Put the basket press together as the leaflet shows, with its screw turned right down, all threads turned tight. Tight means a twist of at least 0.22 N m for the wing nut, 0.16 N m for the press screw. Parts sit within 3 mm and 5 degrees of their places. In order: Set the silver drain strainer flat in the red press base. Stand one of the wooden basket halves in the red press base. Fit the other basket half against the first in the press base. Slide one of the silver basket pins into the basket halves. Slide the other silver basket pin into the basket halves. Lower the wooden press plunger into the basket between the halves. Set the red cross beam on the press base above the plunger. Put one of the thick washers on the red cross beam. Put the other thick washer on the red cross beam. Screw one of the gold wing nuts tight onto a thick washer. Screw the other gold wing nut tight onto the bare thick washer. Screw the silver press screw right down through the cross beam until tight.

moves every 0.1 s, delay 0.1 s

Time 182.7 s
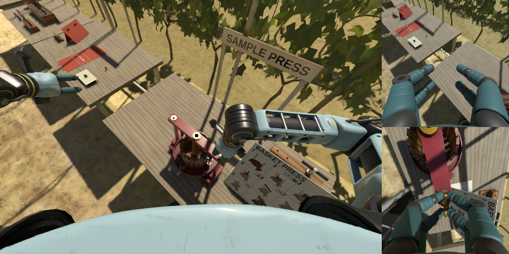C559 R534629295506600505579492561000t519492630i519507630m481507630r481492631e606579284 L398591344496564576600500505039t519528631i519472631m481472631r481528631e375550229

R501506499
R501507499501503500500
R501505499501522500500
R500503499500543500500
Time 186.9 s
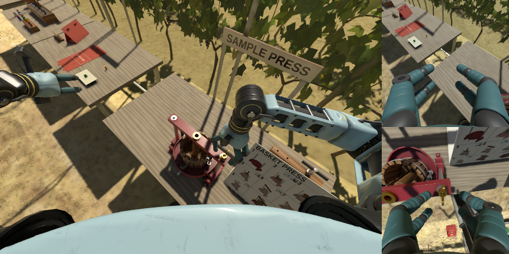C559 R535624295491597479568491427050t519467631i519533631m481534631r481466631e610579280 L398591344496564576600500505039t519528631i519472631m481472631r481528631e376550229

R506498497484491523500
R505501497485491521500
R504506498489493516500
R503512498493496510500
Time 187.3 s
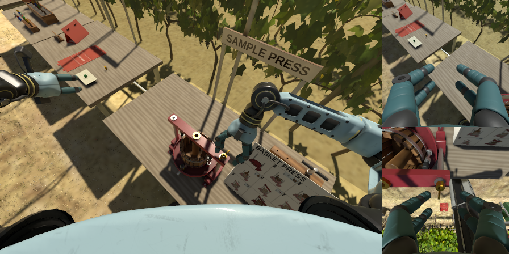C559 R536624294469586459577497437051t519467631i519533631m481534631r481466631e616578274 L398591344496564576600500505039t519528631i519472631m481472631r481528631e375550229

R502515498497498505500
R501515498
R501511499
hold
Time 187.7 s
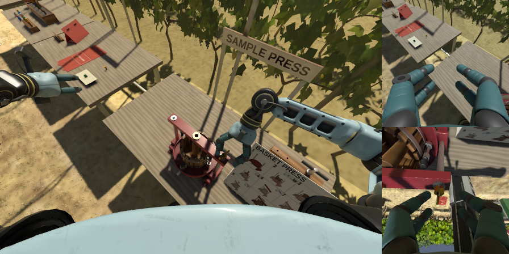C559 R536629293465582454579500439051t519467631i519533631m481534631r481466631e616579272 L398591344496564576600500505039t519528631i519472631m481472631r481528631e375550229

hold
hold
R502500499
R510499500
R519499499500501500500
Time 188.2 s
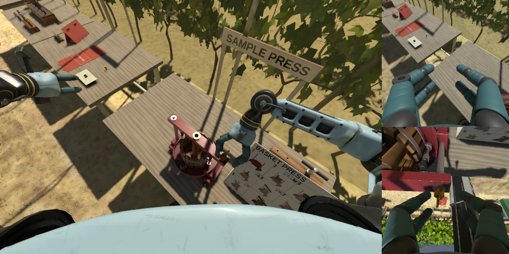C559 R536630293465582454579500439051t519467631i519533631m481534631r481466631e616580272 L398591344496564576600500505039t519528631i519472631m481472631r481528631e375550229

R524499493
R524500486
R516500477
R507500472
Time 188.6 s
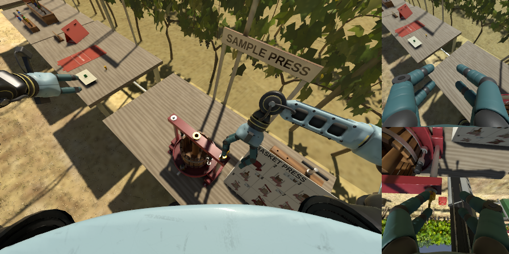C559 R543629292465582455579500438052t519465631i519533631m481534631r481466631e620576267 L398591344496564576600500505039t519528631i519472631m481472631r481528631e375550229

R495500471
R485500475t499502500
R476500484
R471500494t499501501
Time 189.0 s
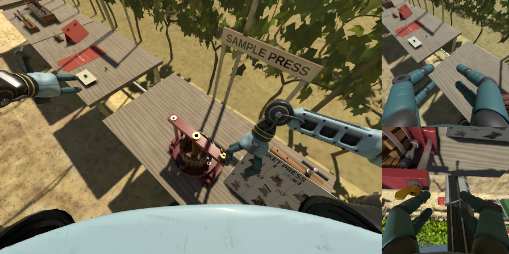C559 R543630283465582455579500438051t519466631i519533631m481534631r481466631e623574262 L398591344496564576600500505039t519528631i519472631m481472631r481528631e375550229

R472500507
R476500516
R486500524t500497500
R496500528t500496500
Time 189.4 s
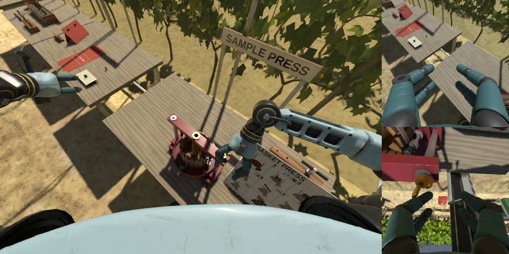C559 R534630284465582455579500438047t518470631i519533631m481534631r481466631e618580269 L398591344496564576600501505039t519528631i519472631m481472631r481528631e375550230

R509500527t500496500
R519501522t500497500
R527500511
R531500500
